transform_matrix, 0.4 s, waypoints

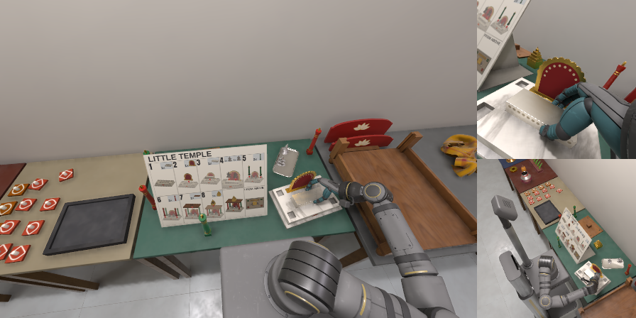R 337 -175 56, -2 47 -88, 98 20 9, 39, tips 13 11 104, 17 62 105, 3 62 105. Base. Camera 14 149 717, 62 -7 -78, -12 -99 0
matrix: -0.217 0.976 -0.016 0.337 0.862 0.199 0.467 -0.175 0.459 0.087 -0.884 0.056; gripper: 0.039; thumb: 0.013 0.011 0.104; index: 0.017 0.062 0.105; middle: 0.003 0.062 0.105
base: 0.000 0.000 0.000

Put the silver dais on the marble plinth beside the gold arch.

matrix: -0.222 0.975 -0.004 0.336 0.874 0.201 0.442 -0.173 0.431 0.095 -0.897 0.052; gripper: 0.024; thumb: 0.014 0.027 0.102; index: 0.017 0.052 0.103; middle: 0.003 0.057 0.103
